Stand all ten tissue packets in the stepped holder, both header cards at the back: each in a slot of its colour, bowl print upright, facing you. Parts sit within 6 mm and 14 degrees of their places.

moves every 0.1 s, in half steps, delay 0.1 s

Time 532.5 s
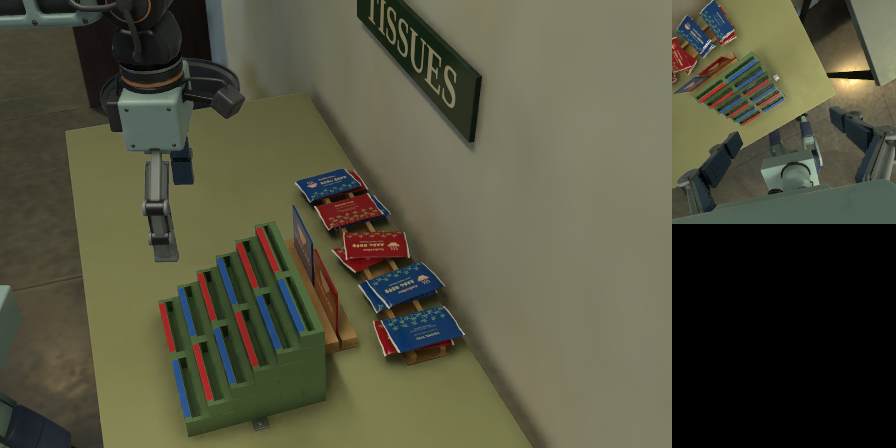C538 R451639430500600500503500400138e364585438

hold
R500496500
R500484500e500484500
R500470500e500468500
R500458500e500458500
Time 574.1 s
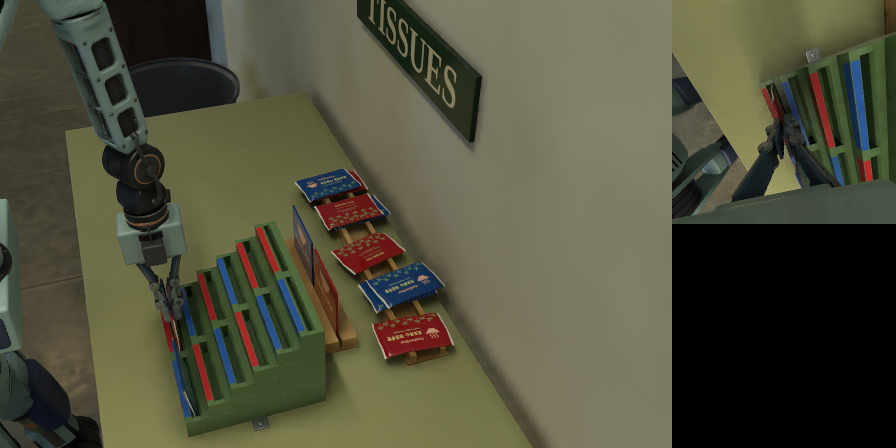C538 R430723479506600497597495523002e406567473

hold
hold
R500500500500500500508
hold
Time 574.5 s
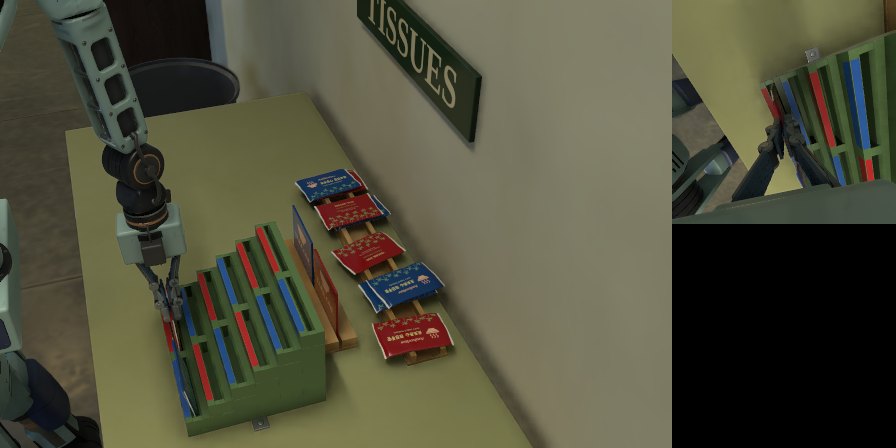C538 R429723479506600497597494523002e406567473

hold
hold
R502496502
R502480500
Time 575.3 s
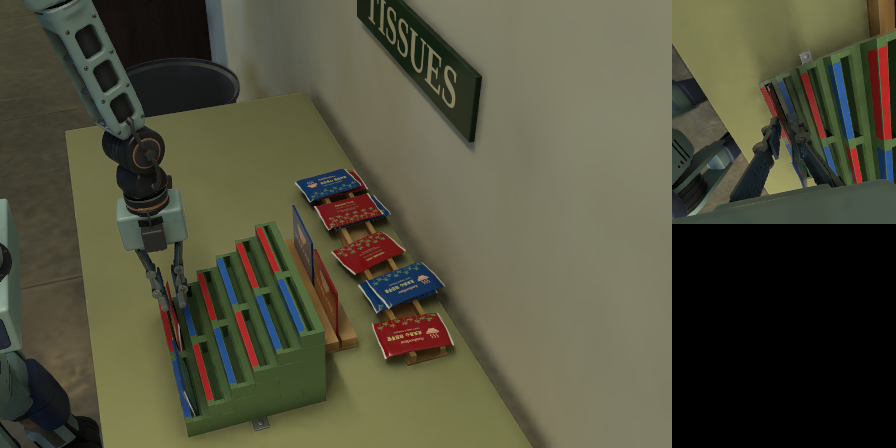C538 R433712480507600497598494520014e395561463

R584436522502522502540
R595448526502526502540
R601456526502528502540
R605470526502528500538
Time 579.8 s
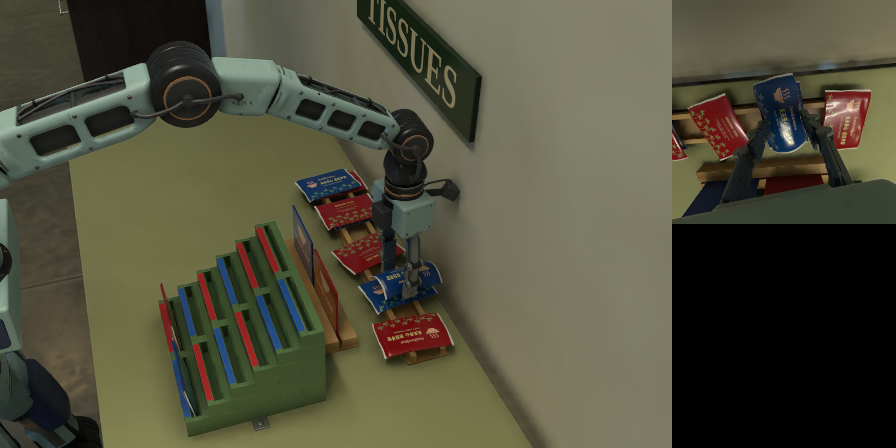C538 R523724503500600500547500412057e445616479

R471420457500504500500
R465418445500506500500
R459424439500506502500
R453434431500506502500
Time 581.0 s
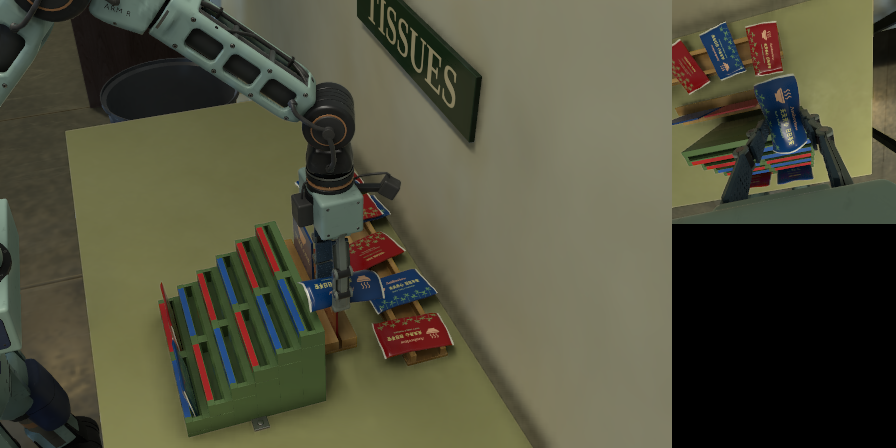C538 R493693456501600501534500406057e418573456

R465504447498506502500
R479510468
R492512484
R498508494
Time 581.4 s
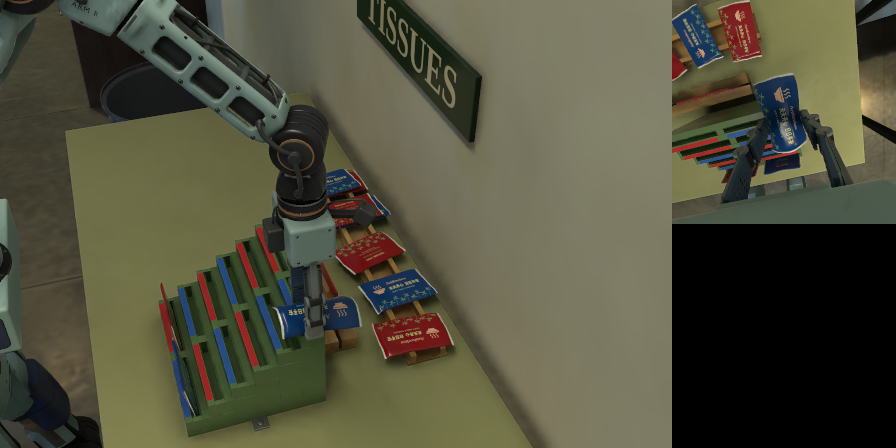C538 R487694446500600500531500405057e416571453

hold
R500500500
hold
hold
R500506502
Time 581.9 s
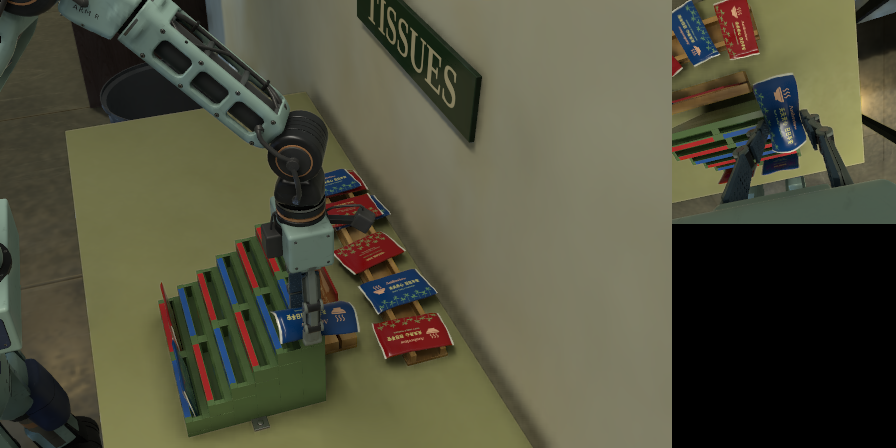C538 R487695446500600500531500405057e416572453

R500510502
R498510502
R498508500500500500533
hold
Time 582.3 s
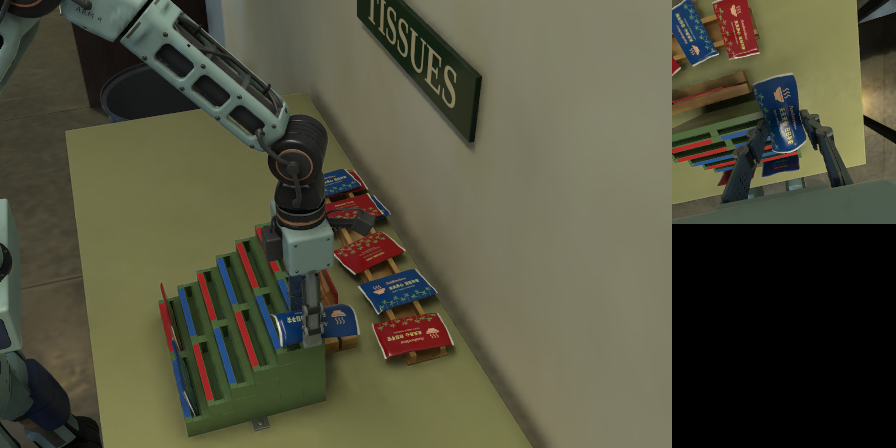C538 R486697446500600500531500405058e417572453

R500502500
hold
hold
hold
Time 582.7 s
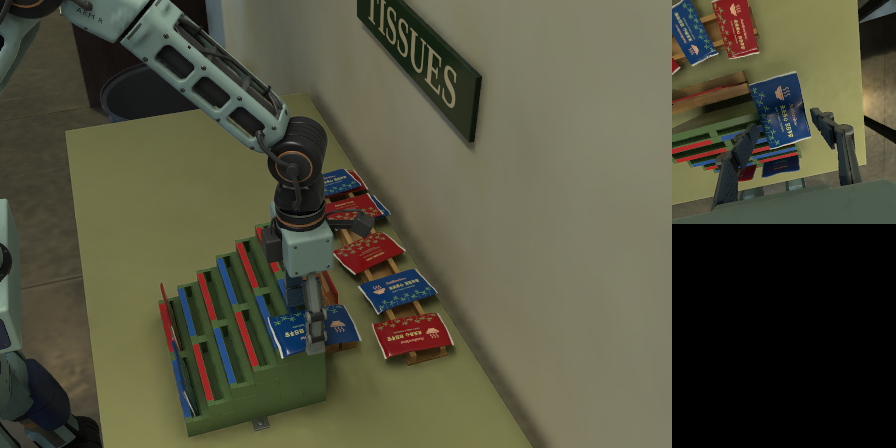C538 R486697446500600500531500405090e417572453

hold
R504500500506500502500
R510498502512500504500
R518498498520500508500
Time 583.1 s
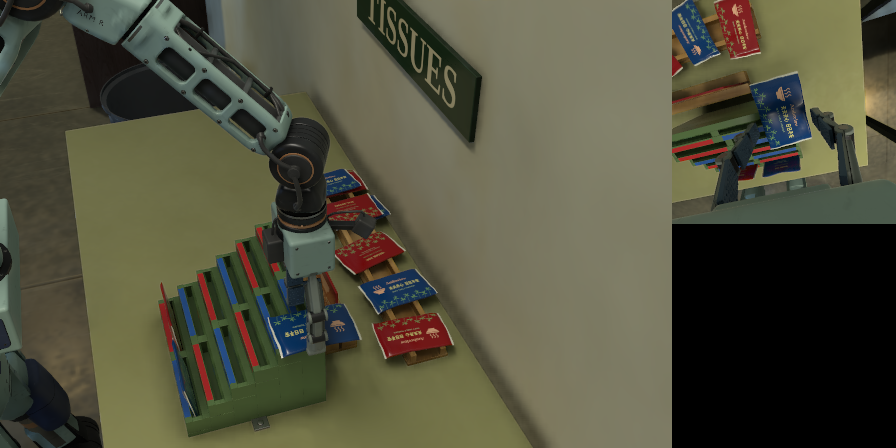C538 R487697446499600504531504405090e419573451

R522496494528500509500
R520498484534502511500
R514498478536500511500
R509500474536500511500
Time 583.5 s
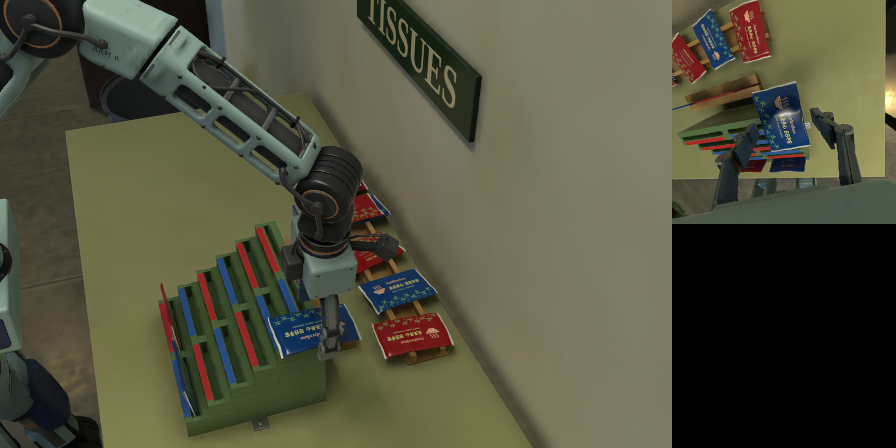C538 R491697443490596527530529409090e425581439

R509500472536500511500
R509502472536500511500
R510502476534500511460
R506508482534502511460
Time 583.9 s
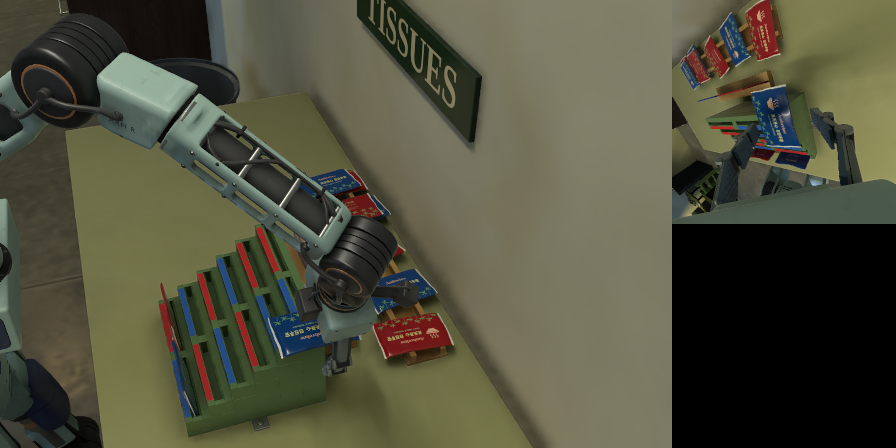C538 R493697437482584551526554420087e432594424

R504516490534502511460
R502518494534500509464
R502516498530500509500
R498512506524500508500
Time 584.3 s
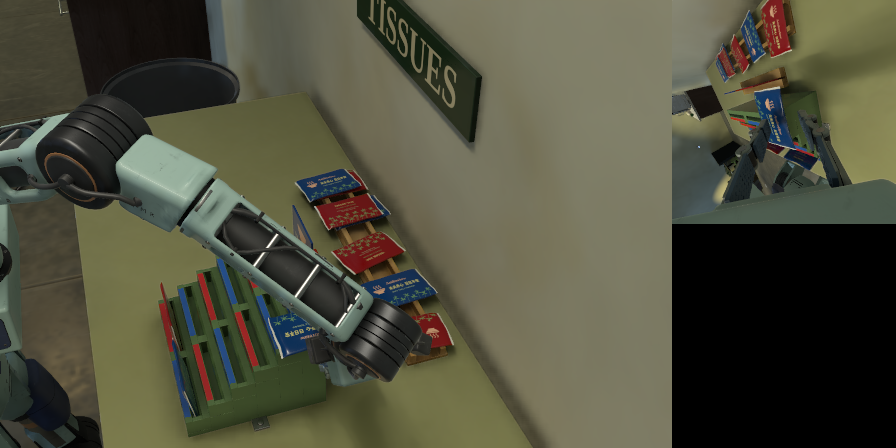C538 R494700436476567570521574436041e437612414

R494508516520500506500
R494504516514500504500
R496504510508502504500
R498502506
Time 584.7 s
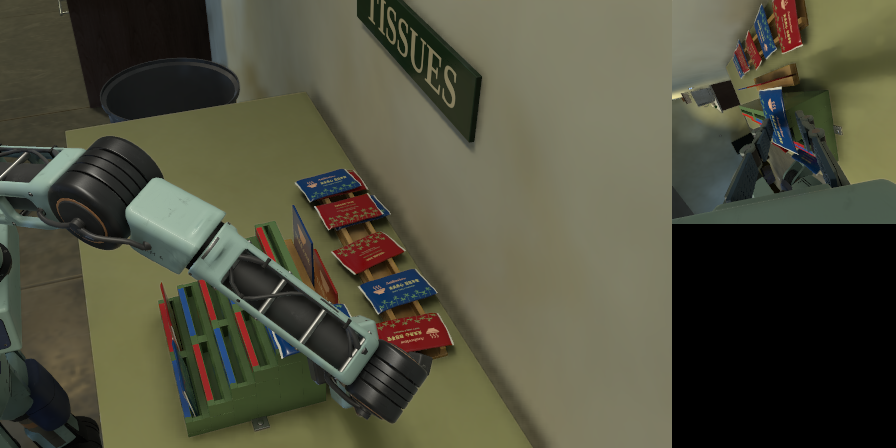C538 R493701438475558578518582445042e438618411

hold
hold
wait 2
R496502506500498500500
R490504514500496500500
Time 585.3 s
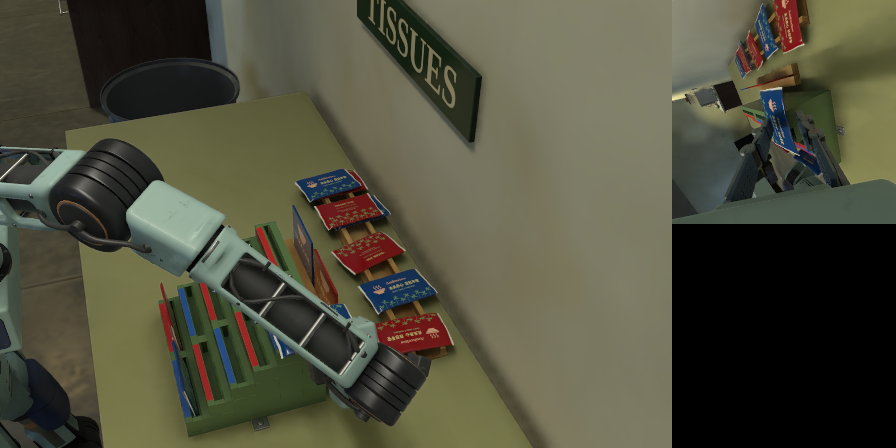C538 R493701439474557578517582445042e438618411

R490504520
R492500518
R496492512
R498482506
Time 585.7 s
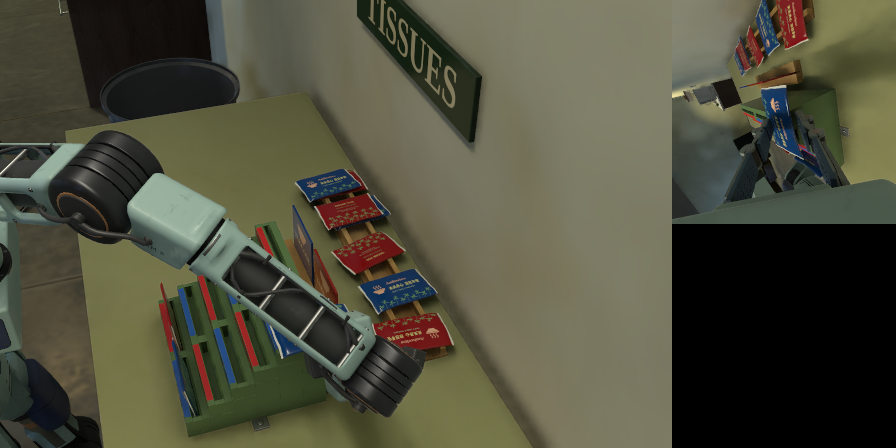C538 R491702443473557577518582446042e438615413

R500474502
R500468500
R498468502
R498474504500500500466
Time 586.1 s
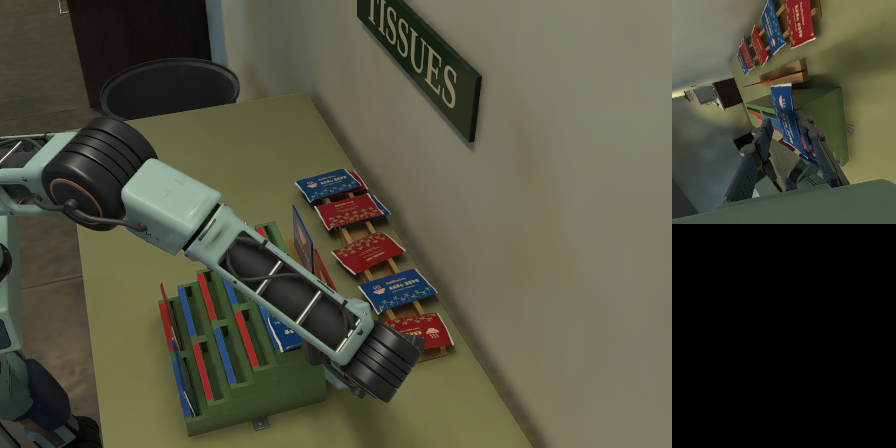C538 R491696443473558577518582445042e436611413

R500484504
R500494504
hold
hold
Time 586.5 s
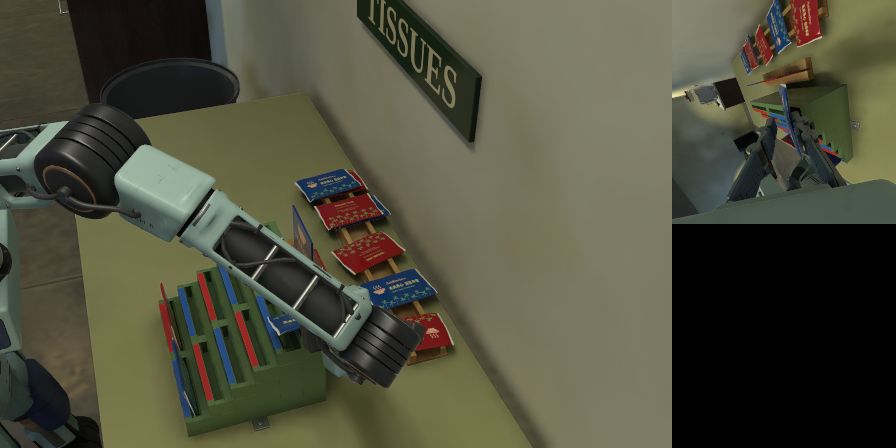C538 R491693444473558577518582445015e436609414

hold
R500500500502500500497
R496492502500498498500
R494484504500496494500
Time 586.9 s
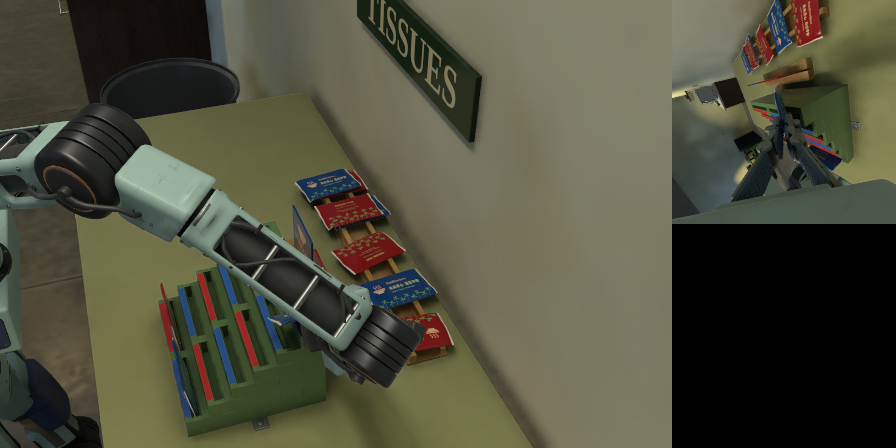C538 R490693444473557578519582446003e436608414

R486482510500490488500
R478488514498484484500
R472492519498478478500
R466494523499476474500
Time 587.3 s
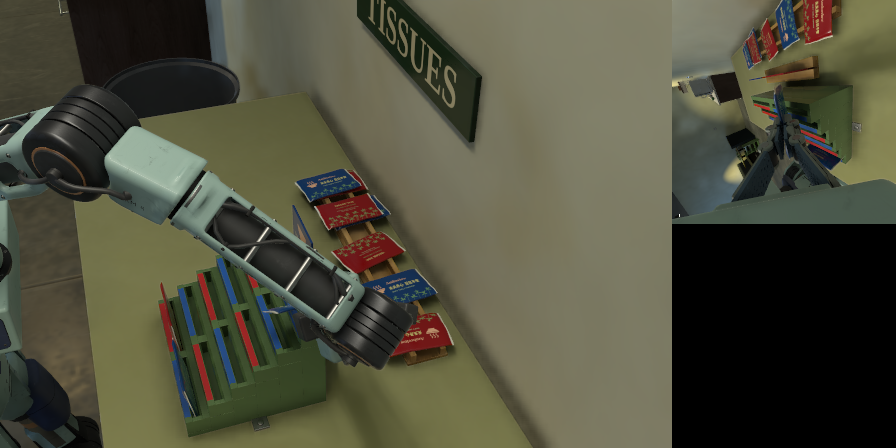C538 R487689447472561574532579447002e432601416

R465496525497474472500
R466496523497474472500
R466498525497474472500
R466502523497476472500
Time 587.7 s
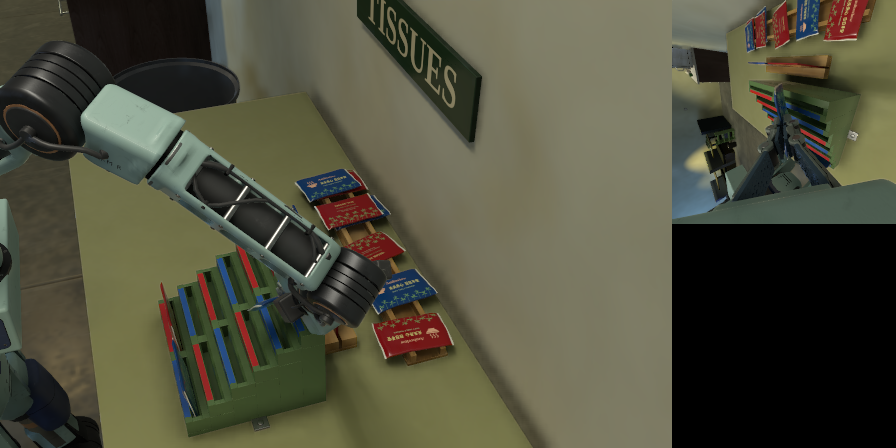C538 R480689452472568568557568455001e426590419

R466506523497476474500
R466508523497474474500
R466508525497474472500e472462521
R466506525497474472500
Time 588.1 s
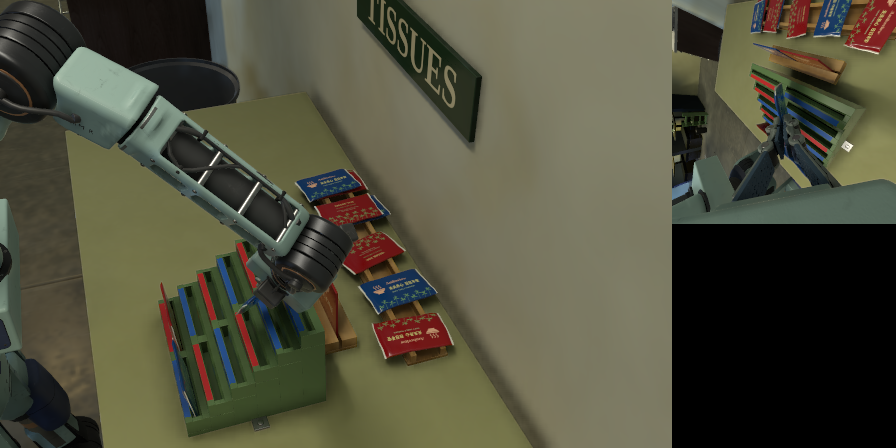C538 R472690457475575562578553467001e420582422

R466508525497474474500
R466510525495474474500
R463510527494474476500
R459510531490472478500
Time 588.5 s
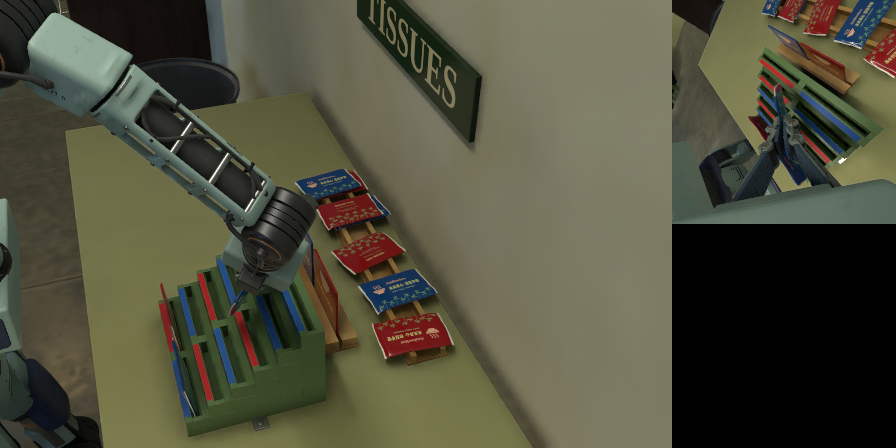C538 R465692463480581555592535482001e413574426

R455512531486472480500
R455512531484472480500
R455512531484472482500
R457512533484472482500
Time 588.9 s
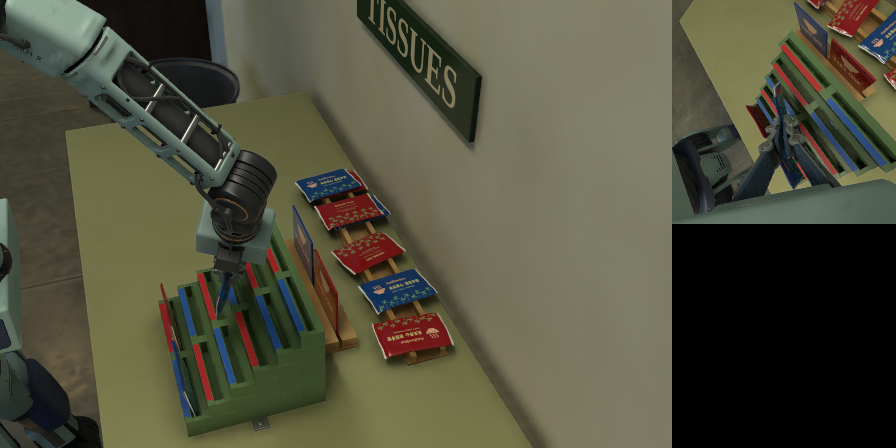C538 R455695470483589542598519500001e406567435

R457512531484472482500
R457512531484472482500
R459514529484476482500
R464518525486478484500
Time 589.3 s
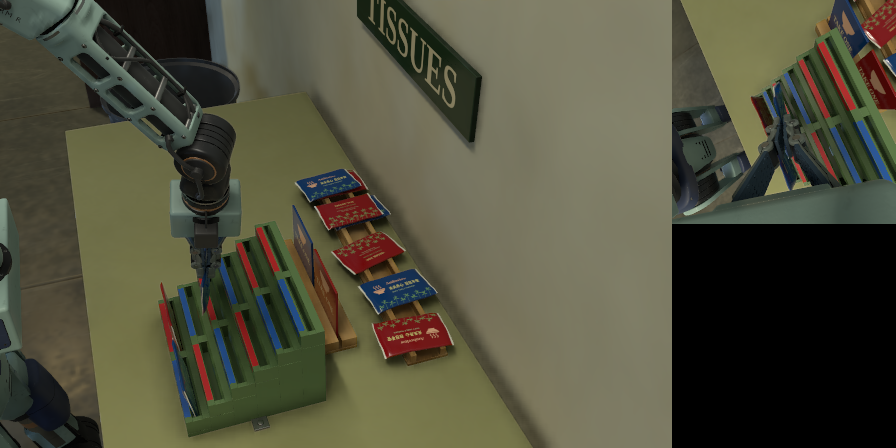C538 R445697477488596527598507519001e398562444

R470522521490482488500
R478524516492486492500
R486522510496490496500
R494518504498496498500
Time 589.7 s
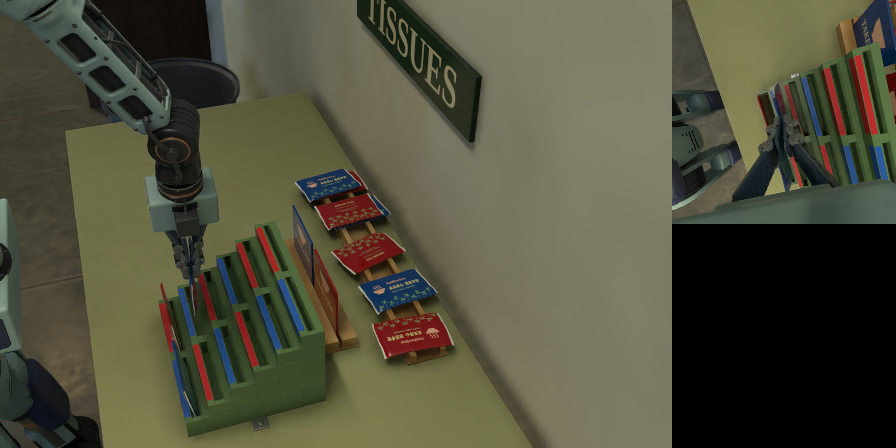C538 R439702481494598518595500531001e398561448

R500510500
hold
hold
hold
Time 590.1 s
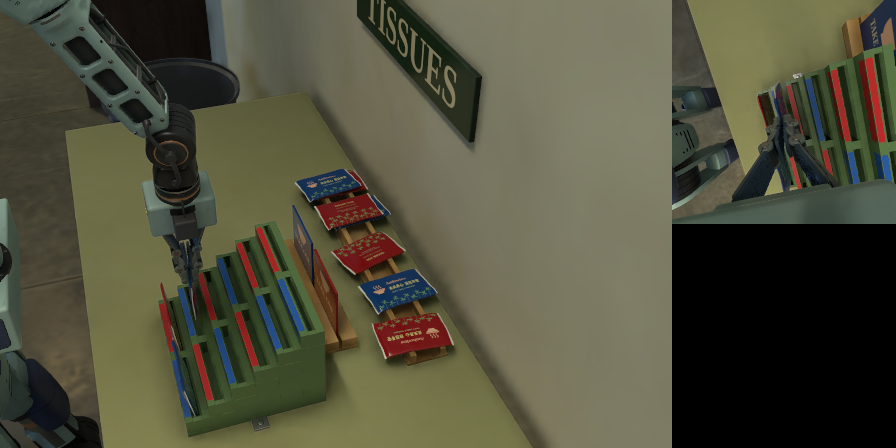C538 R439704481494598518595500531001e399562448

hold
R504508500496500498500
R506516500494500498500
R506524502494500498500
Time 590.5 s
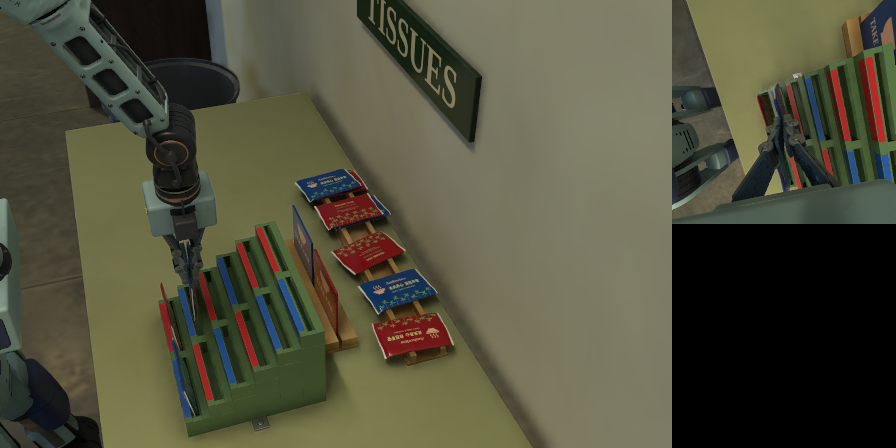C538 R439705481495599516595500532001e400562449

R502524500
R500520496
R502514492
R504508486
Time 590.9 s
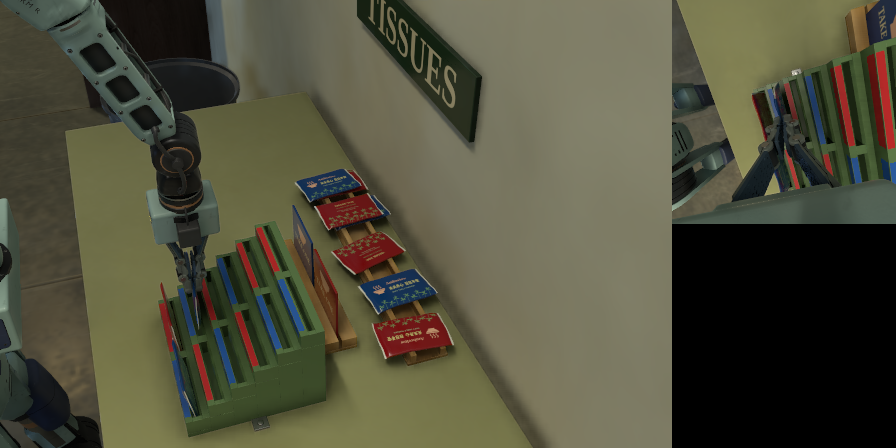C538 R440710481495599514595500531001e405564450

R504502482
R500504488492500496500
R498508500482500492500
R494512512478500490500
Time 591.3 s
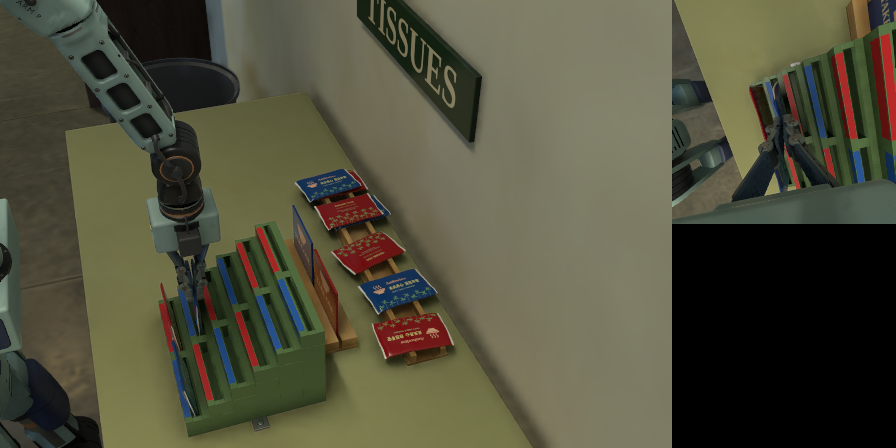C538 R440711478497599510595500531001e404564454

R494516514478500490500
R496518510482502490500
R498518510488504492500
R496514506494508494500
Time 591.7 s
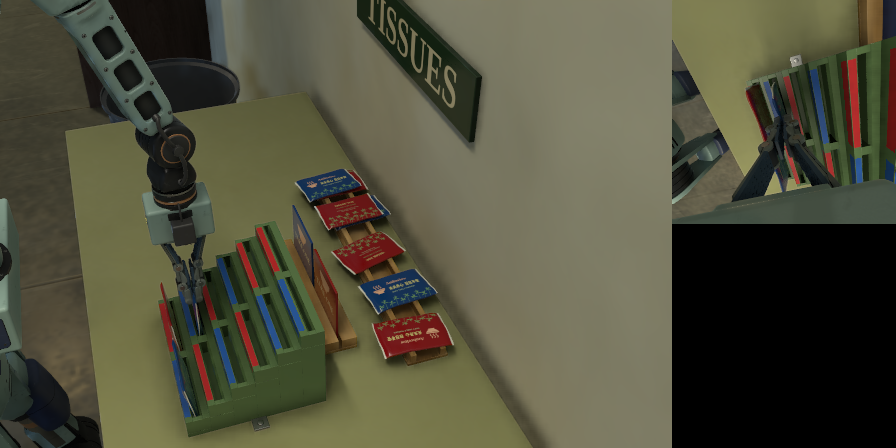C538 R439715481504600496595498531001e404565468

R496508504500512492500
R496504502502512494500
R498502502
R500502502500502500500
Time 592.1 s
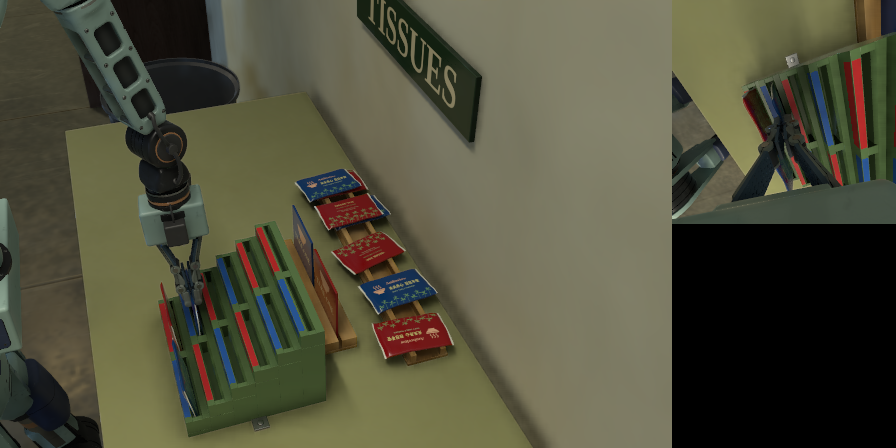C538 R438717482507600495597494523001e403565471

hold
hold
hold
R500500500500500500508
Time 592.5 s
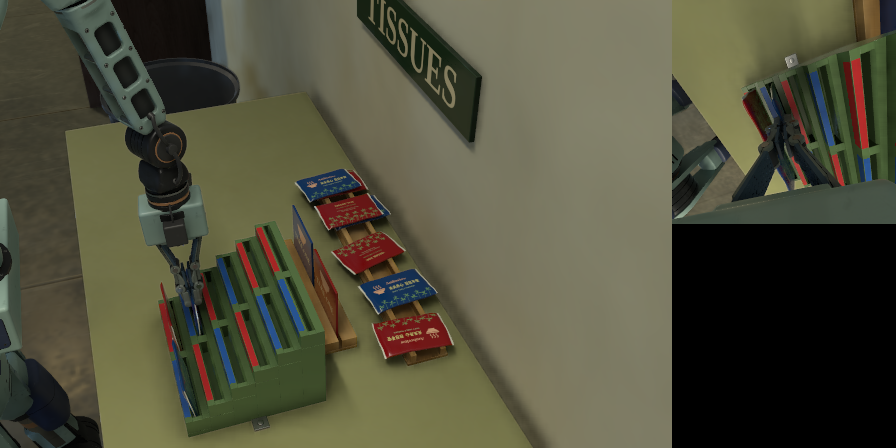C538 R438717482507600494597494523001e403565471

hold
hold
hold
R502496500
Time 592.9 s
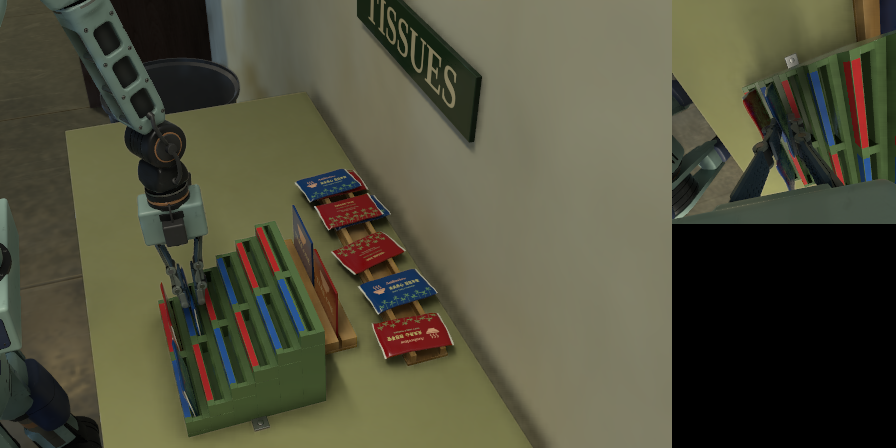C538 R438717482507600494597494523013e403565471

R502482500
R504462504500502500500
R516438510500508500500
R534424521500516500540
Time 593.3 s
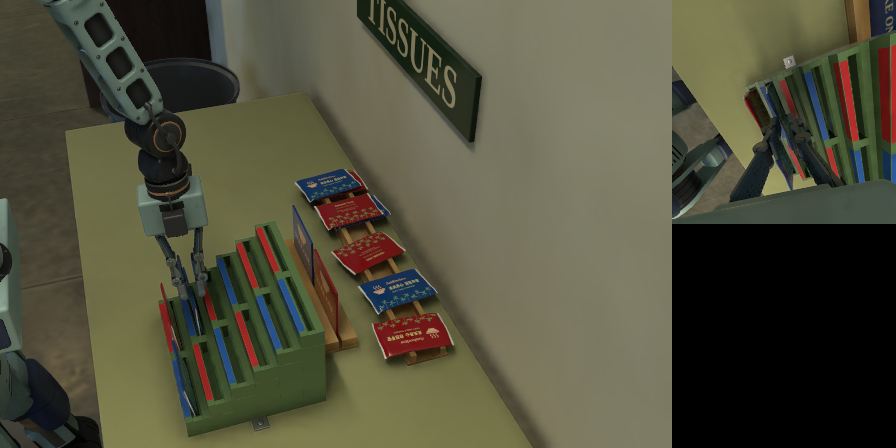C538 R440709483508600494598494520014e397562467

R557430535502526500540
R571448547502532502540
R579468552502536502540
R581482552504536502540
